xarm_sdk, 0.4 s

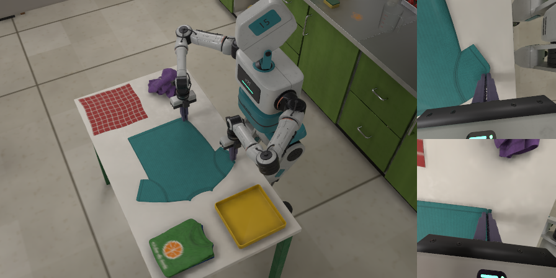R 387 -222 814, 0 0 -100, -100 1 0, 5. L 285 130 815, 0 0 -100, -100 1 0, 3. Base. Camera 987 1259 2557, -29 -57 -77, -89 46 -1
right.set_servo_cartesian([386.5, -221.8, 814.4, 179.9, 0.0, -90.5])
right.set_gripper_position(31)
left.set_servo_cartesian([285.4, 129.6, 815.3, -179.9, 0.0, -90.5])
left.set_gripper_position(23)
base.move(0.0, 0.0, 0.0)

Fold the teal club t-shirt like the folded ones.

right.set_servo_cartesian([393.3, -221.8, 826.1, 176.4, -0.1, -90.8])
right.set_gripper_position(39)
left.set_servo_cartesian([302.6, 129.1, 851.5, -180.9, 0.0, -90.8])
left.set_gripper_position(40)
base.move(-0.1, 0.0, 0.0)
